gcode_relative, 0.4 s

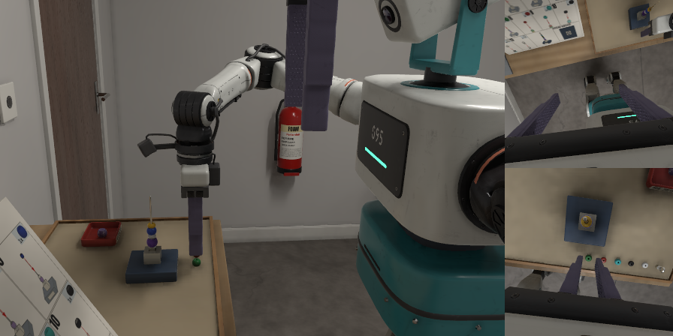R 420 -171 55, 0 0 -100, 7 -100 0, 27. L 278 126 370, 0 0 -100, 0 -100 0, 128. Base. Camera 361 628 453, -5 -95 -29, -100 5 2

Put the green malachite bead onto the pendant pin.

T1 G91 G1 X-0.3 Y-0.3 Z-5.8
